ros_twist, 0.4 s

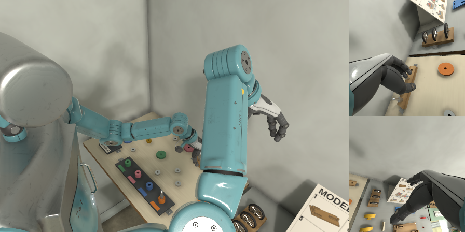R 552 -30 1295, 0 0 -100, 100 0 0, 96, tips 15 -12 123, 21 106 124, 4 106 125. L 549 241 916, -1 -1 -100, -98 21 1, 26, tips 15 -27 125, 24 -67 125, 6 -67 125. Base. Camera 261 -415 1670, 19 79 -59, 98 -22 3

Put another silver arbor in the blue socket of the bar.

right_twist: {linear: {x: 0.000, y: 0.000, z: 0.000}, angular: {x: 0.00, y: 0.00, z: 0.00}}
right_gripper: {position: 0.096}
right_thumb: {thumb_x: 0.000, thumb_y: 0.000, thumb_z: 0.000}
right_index: {index_x: 0.000, index_y: 0.000, index_z: 0.000}
right_middle: {middle_x: 0.000, middle_y: 0.000, middle_z: 0.000}
left_twist: {linear: {x: 0.149, y: 0.059, z: -0.046}, angular: {x: 0.01, y: 0.00, z: -0.15}}
left_gripper: {position: 0.025}
left_thumb: {thumb_x: 0.000, thumb_y: 0.000, thumb_z: 0.000}
left_index: {index_x: 0.000, index_y: 0.000, index_z: 0.000}
left_middle: {middle_x: 0.000, middle_y: 0.000, middle_z: 0.000}
cmd_vel: {linear: {x: 0.000, y: 0.000}, angular: {z: 0.000}}
